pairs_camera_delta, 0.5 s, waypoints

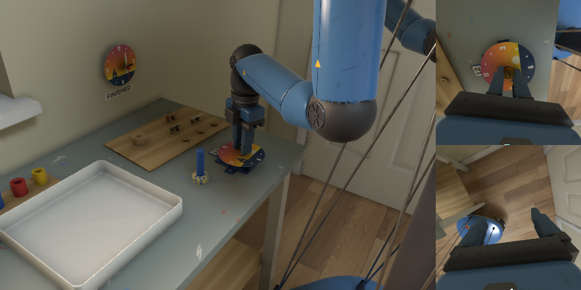R 420 -273 1209, -12 76 64, 71 -38 60, 94. L 62 3 935, -2 85 53, 57 44 -69, 22. Base. Camera 544, 2 -85 -53

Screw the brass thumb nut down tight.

R: position x=+0 y=+1 z=+0 | L: position x=-1 y=+0 z=+1 rotation rx=-1.0 ry=+43.5 rz=+26.9 grip=-6 | base forward=+0 left=+0 turn_left=+0.0
